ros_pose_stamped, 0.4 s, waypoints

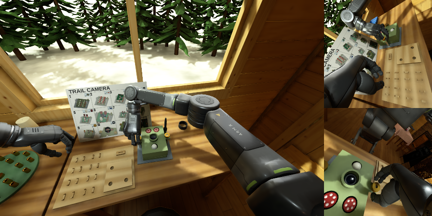R 441 23 85, 0 1 -100, -97 25 1, 34, tips 15 22 124, 24 71 126, 6 72 125, -10 40 66, -21 39 59. L 379 290 172, 0 1 -100, -51 86 1, 13, tips 15 -33 125, 24 -61 126, 7 -61 126, -10 -41 66, -22 -39 59. Base. Camera 97 -16 564, 74 -17 -65, -22 -98 1
right_pose: {position: {x: 0.4409, y: 0.0229, z: 0.0855}, orientation: {x: -0.613, y: 0.790, z: 0.007, w: 0.003}}
right_gripper: {position: 0.0341}
right_thumb: {thumb_x: 0.0148, thumb_y: 0.0224, thumb_z: 0.1239}
right_index: {index_x: 0.0237, index_y: 0.0714, index_z: 0.1255}
right_middle: {middle_x: 0.0064, middle_y: 0.0716, middle_z: 0.1251}
right_ring: {ring_x: -0.0098, ring_y: 0.0405, ring_z: 0.0659}
right_little: {little_x: -0.0214, little_y: 0.0389, little_z: 0.0595}
left_pose: {position: {x: 0.3793, y: 0.2903, z: 0.1716}, orientation: {x: -0.263, y: 0.965, z: 0.003, w: 0.000}}
left_gripper: {position: 0.0129}
left_thumb: {thumb_x: 0.0150, thumb_y: -0.0329, thumb_z: 0.1247}
left_index: {index_x: 0.0242, index_y: -0.0608, index_z: 0.1257}
left_middle: {middle_x: 0.0066, middle_y: -0.0607, middle_z: 0.1257}
left_ring: {ring_x: -0.0100, ring_y: -0.0405, ring_z: 0.0661}
left_little: {little_x: -0.0217, little_y: -0.0394, little_z: 0.0592}
base: {forward: 0.0000, left: 0.0000, turn_left: 0.000}

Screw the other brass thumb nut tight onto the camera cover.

right_pose: {position: {x: 0.4414, y: 0.0224, z: 0.0860}, orientation: {x: -0.904, y: 0.427, z: -0.001, w: -0.001}}
right_gripper: {position: 0.0343}
right_thumb: {thumb_x: 0.0150, thumb_y: 0.0225, thumb_z: 0.1239}
right_index: {index_x: 0.0238, index_y: 0.0718, index_z: 0.1249}
right_middle: {middle_x: 0.0064, middle_y: 0.0720, middle_z: 0.1252}
right_ring: {ring_x: -0.0098, ring_y: 0.0406, ring_z: 0.0656}
right_little: {little_x: -0.0209, little_y: 0.0390, little_z: 0.0589}
left_pose: {position: {x: 0.3791, y: 0.2901, z: 0.1717}, orientation: {x: -0.263, y: 0.965, z: 0.002, w: 0.000}}
left_gripper: {position: 0.0122}
left_thumb: {thumb_x: 0.0151, thumb_y: -0.0330, thumb_z: 0.1247}
left_ring: {ring_x: -0.0101, ring_y: -0.0406, ring_z: 0.0656}
left_little: {little_x: -0.0215, little_y: -0.0394, little_z: 0.0592}
